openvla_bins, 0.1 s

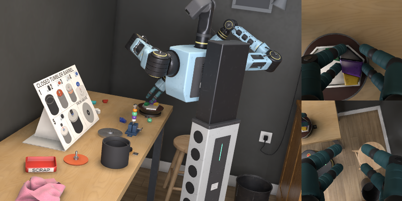R 318 -270 2336, -59 69 43, 38 -23 89, 29, tips 19 -23 131, 19 22 131, -19 23 131, -19 -23 131. L 2 -14 2242, -60 71 37, 28 -25 93, 18, tips 19 19 130, 19 -15 129, -19 -24 131, -19 24 131. Base. Camera 719, 12 -95 -29

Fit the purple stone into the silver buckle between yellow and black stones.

128 128 128 128 128 128 67 128 128 128 128 128 128 128 128 128 128 128 128 128 129 128 128 128 128 42 128 128 128 128 128 128 128 128 128 128 128 128 128 128 128
